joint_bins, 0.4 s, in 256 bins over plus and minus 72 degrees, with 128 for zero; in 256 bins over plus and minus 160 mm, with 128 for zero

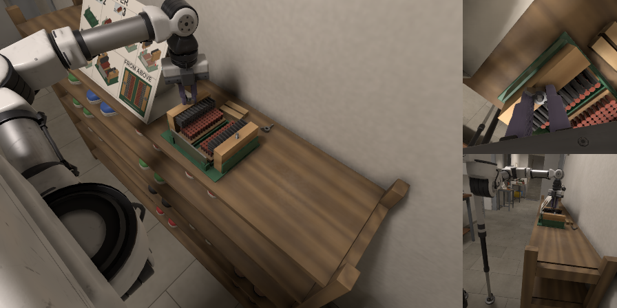R joints -89 103 83 105 75 93 106, 635 273 97, 0 -1 -100, 83 -55 1, 17. Torso joints 687. Base. Camera 265 -187 595, 48 38 -79, 66 -75 4

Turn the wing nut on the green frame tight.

128 128 128 128 128 128 128 94 128 128 128 128
